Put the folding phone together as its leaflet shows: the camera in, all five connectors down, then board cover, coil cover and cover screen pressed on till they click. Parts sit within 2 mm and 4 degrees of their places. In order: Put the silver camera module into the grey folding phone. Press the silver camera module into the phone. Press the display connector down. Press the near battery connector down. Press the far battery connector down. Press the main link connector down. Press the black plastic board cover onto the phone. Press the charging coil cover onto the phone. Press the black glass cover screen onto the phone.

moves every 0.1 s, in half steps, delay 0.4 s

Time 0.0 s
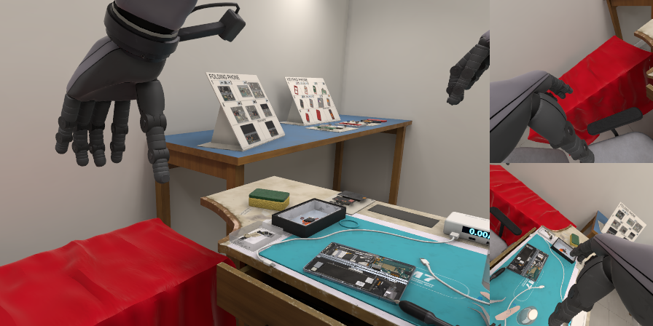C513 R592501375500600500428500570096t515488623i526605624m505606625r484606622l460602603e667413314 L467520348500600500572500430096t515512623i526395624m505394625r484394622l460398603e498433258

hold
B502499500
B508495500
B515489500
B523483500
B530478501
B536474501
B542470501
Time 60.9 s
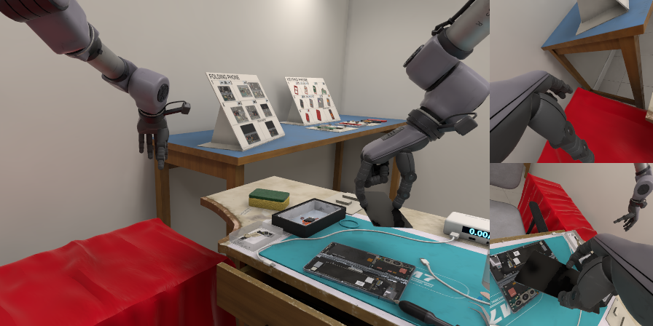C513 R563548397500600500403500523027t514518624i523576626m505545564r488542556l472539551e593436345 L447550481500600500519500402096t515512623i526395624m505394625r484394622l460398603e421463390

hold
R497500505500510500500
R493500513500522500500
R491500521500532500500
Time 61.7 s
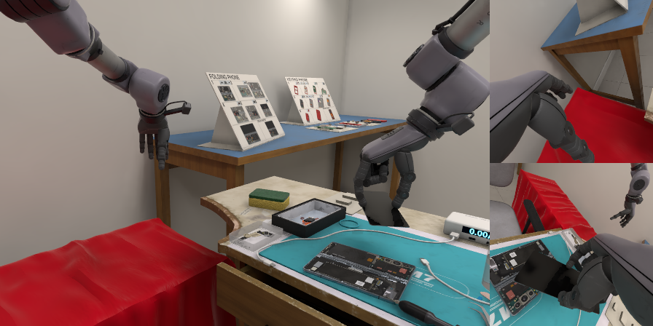C513 R562548398500600500405500531027t514518624i523576626m505545564r488542556l472539551e594436344 L447550481500600500519500402096t515512623i526395624m505394625r484394622l460398603e421463390

R488500528502538500500
R489500524502538498500
R487500522502538500500
R490502520502538500500
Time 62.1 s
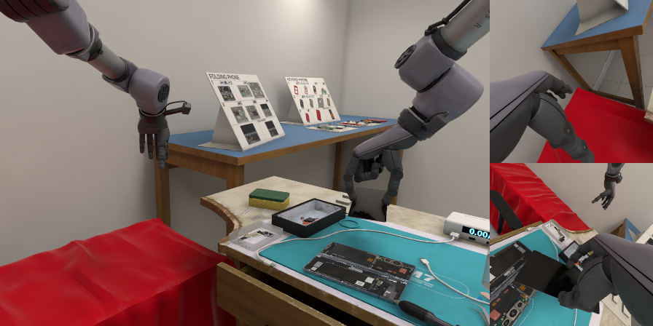C513 R560548404500600499416500555027t514518624i523576626m505545564r488542556l472539551e593438341 L447550481500600500519500402096t515512623i526395624m505394625r484394622l460398603e421463390

R490504518500538498500
R489508512500536498500
R492512507500536500500
R495514503500538500500
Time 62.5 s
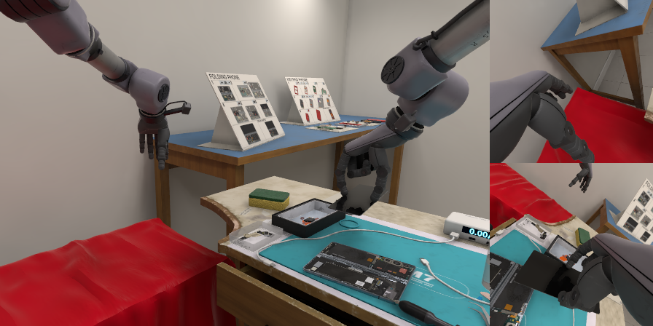C513 R557548409499600500435500576027t514518624i523576626m505545564r488542556l472539551e588446332 L447550481500600500519500402096t515512623i526395624m505394625r484394622l460398603e421463390

R494516501500538500500
R493518494500538498500
R496518491502536498500
R497518485502536500500
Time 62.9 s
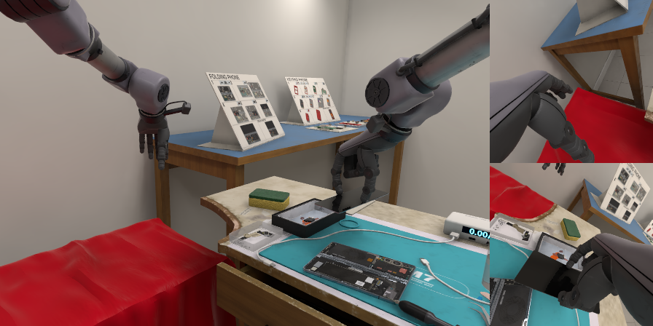C513 R555549412500600500459500591027t514518624i523576626m505545564r488542556l472539551e579457323 L447550481500600500519500402096t515512623i526395624m505394625r484394622l460398603e421463390

R498520481500536500500
R496520479500536500500
R497520475500536500500
R498520471500536498500
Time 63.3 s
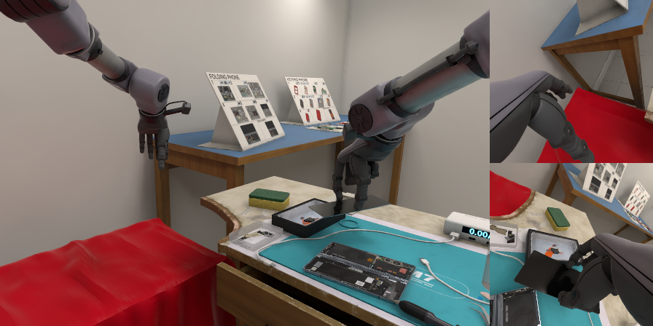C513 R554553411500600500486500599027t514518624i523576626m505545564r488542556l472539551e568467316 L447550481500600500519500402096t515512623i526395624m505394625r484394622l460398603e421463390

R501520467500536498500
R499518465500536500500
R500516463500538500500
R500516461500538500500
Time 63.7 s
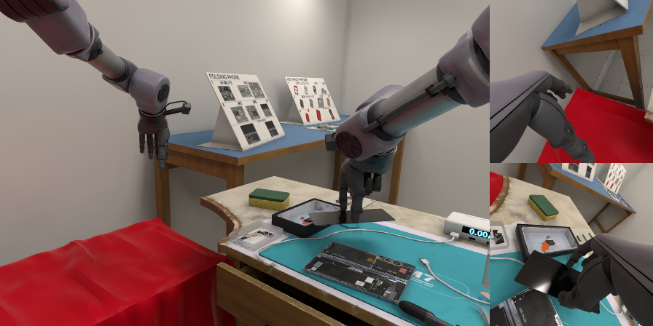C513 R554557407499600500514500599027t514518624i523576626m505545564r488542556l472539551e558472310 L447550481500600500519500402096t515512623i526395624m505394625r484394622l460398603e421463390

R502514462500536500500
R502510464500536500500
R499506467500534500500
R499504475500528500500
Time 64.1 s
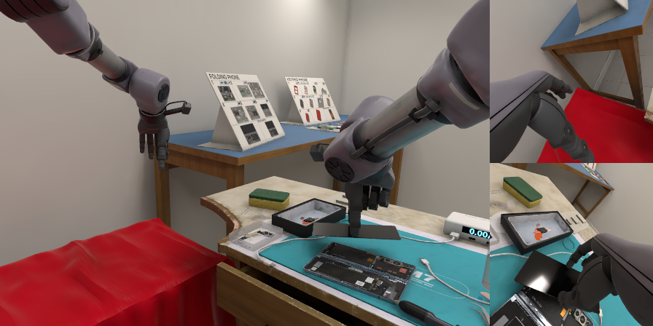C513 R554561399500600500541500591027t514518624i523576626m505545564r488542556l472539551e550474305 L447550481500600500519500402096t515512623i526395624m505394625r484394622l460398603e421463390

R499502485500518500500
R499500494500510500500
hold
hold
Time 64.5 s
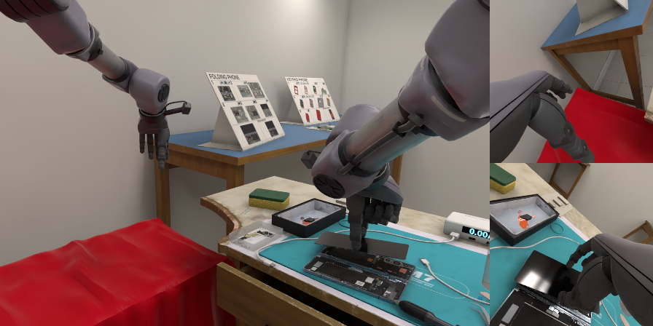C513 R554563391500600500565500576027t514518624i523576626m505545564r488542556l472539551e543475301 L447550481500600500519500402096t515512623i526395624m505394625r484394622l460398603e421463390

hold
R491504484
R480510469
R473514455498498500500
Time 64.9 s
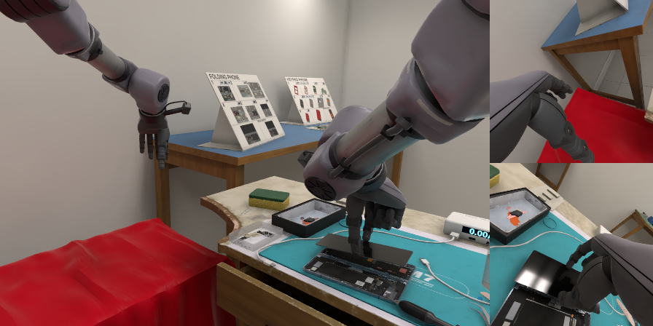C513 R554564389500600500571500570027t514518624i523576626m505545564r488542556l472539551e541476300 L447550481500600500519500402096t515512623i526395624m505394625r484394622l460398603e421463390

R473514455
R477512464
R483510474
R490508488
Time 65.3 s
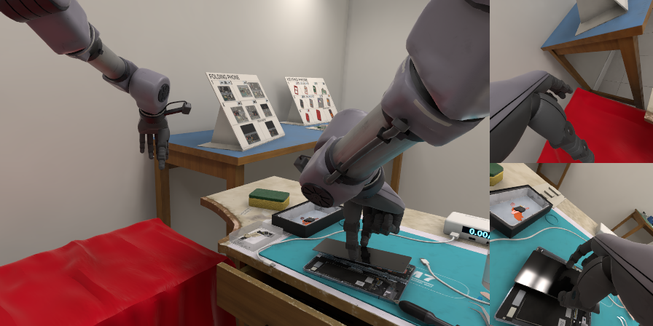C513 R551565384500600500571500570027t514518624i523576626m505545564r488542556l472539551e538475298 L447550481500600500519500402096t515512623i526395624m505394625r484394622l460398603e421463390

R499510496
R502512500500500502500
R500512500
R500512500
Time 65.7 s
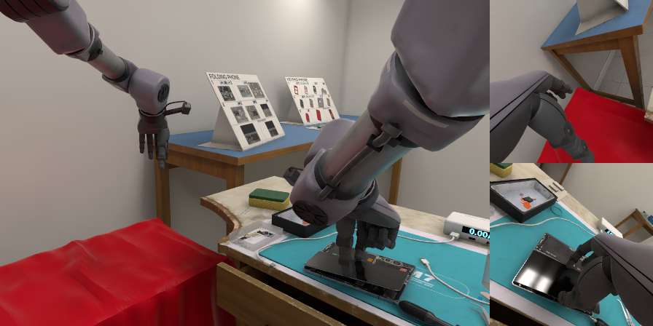C513 R546567377500600500571500571027t514518624i523576626m505545564r488542556l472539551e533473293 L447550481500600500519500402096t515512623i526395624m505394625r484394622l460398603e421463390

R500516500
R498522498
R497524497
R497524497
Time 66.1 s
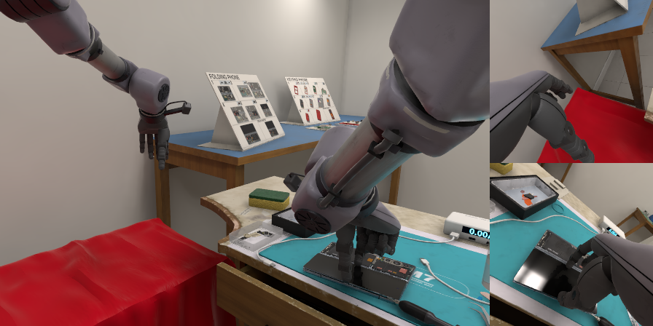C513 R547570377500600500571500571027t514518624i523575625m505545564r488542556l472539551e533474294 L447550481500600500519500402096t515512623i526395624m505394625r484394622l460398603e421463390

hold
hold
R495512495
R495502495
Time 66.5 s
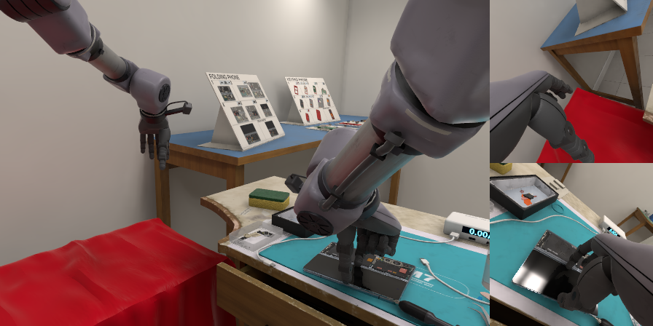C513 R547570378499600500571500571028t514516624i523573625m505545564r488542556l472539551e533474294 L448550481500600500519500402096t515512623i526395624m505394625r484394622l460398603e421463390

R497502497
hold
R498502500
hold
Rm500500499r500501499l500501500
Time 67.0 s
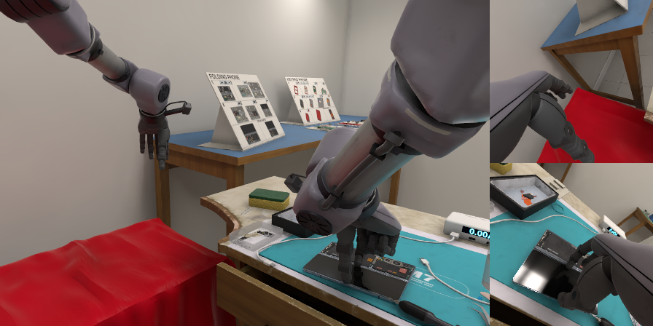C513 R547570377499600500571500571027t514517624i523575625m505545564r488542556l472539551e533474294 L447550481500600500519500402096t515512623i526395624m505394625r484394622l460398603e421463390

R498498500t501504500i500497500m500500502r500500502l500500502
R500492500t501494501i501506501m500499507r500499505l500499504
R500484500t501487500i501512500r500496507l501498508
R498476498t500486500i501513500m500500506r500498507l501498506
R493466492m500500505r500499505l500499504
R488458487
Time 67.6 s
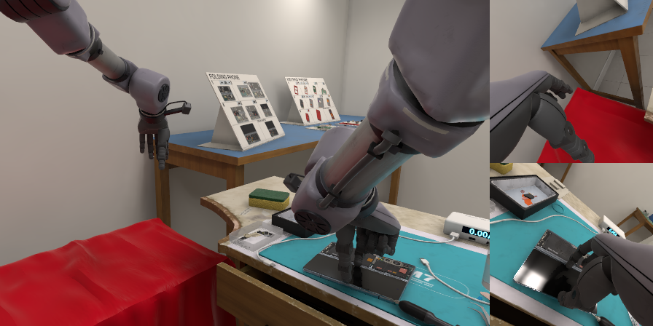C513 R546569377500600500571500571026t514519624i523575626m505545565r488542557l472540552e533474294 L447550481500600500519500402096t515512623i526395624m505394625r484394622l460398603e421463390

R481444482
R478434479
R476432477
R478438479
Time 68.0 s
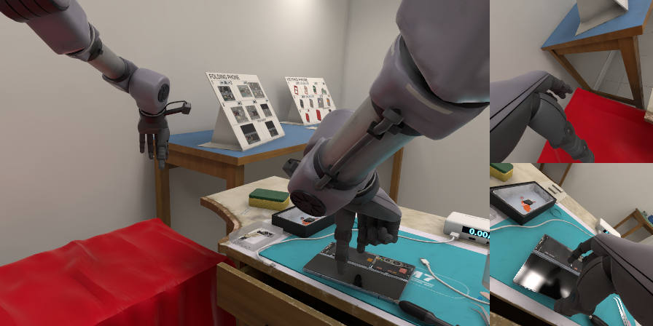C513 R545563376500600500571501571046t515505624i524588626m505544573r489540565l473537559e533471291 L447550481500600500519500402096t515512623i526395624m505394625r484394622l460398603e421463390

R483450484
R488464489
R493480492
hold
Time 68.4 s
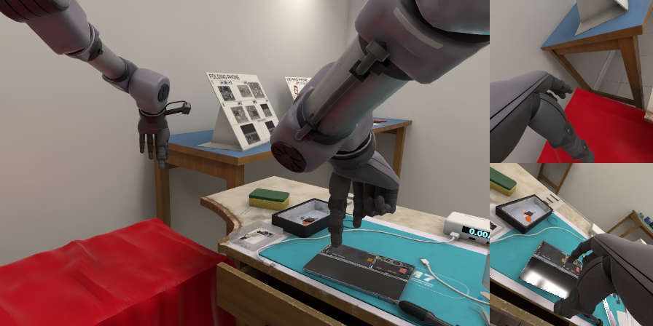C513 R541549371500600500571501571047t514504624i524588626m505544574r489540566l473537559e529464282 L447550481500600500519500402096t515512623i526395624m505394625r484394622l460398603e421463390

hold
hold
hold
hold
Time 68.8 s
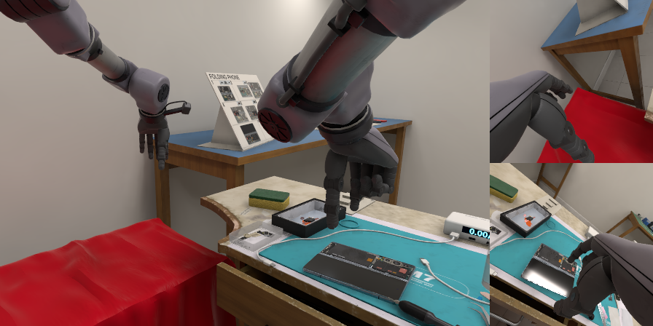C513 R538542369500600500571501571047t514504624i524588626m505544574r489540566l473537559e524460278 L447550481500600500519500402096t515512623i526395624m505394625r484394622l460398603e421463390

hold
hold
hold
hold
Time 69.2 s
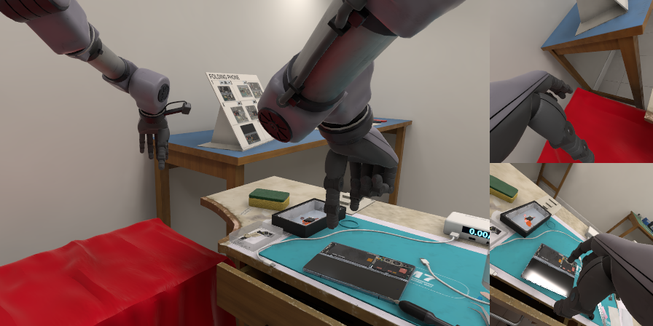C513 R538542369500600500571501571047t514504624i524588626m505544574r489540566l473537559e524460278 L447550481500600500519500402096t515512623i526395624m505394625r484394622l460398603e421463390

hold
hold
hold
hold
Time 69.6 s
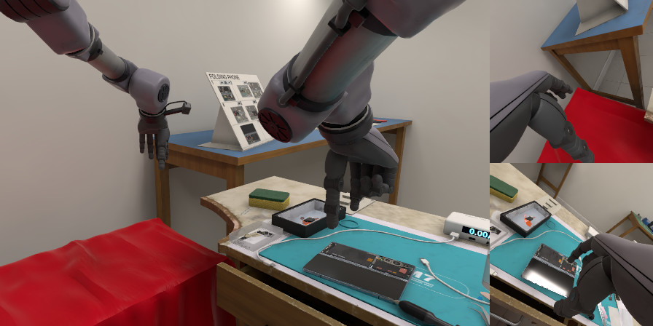C513 R538542369500600500571501571047t514504624i524588626m505544574r489540566l473537559e524460278 L447550481500600500519500402096t515512623i526395624m505394625r484394622l460398603e421463390

done
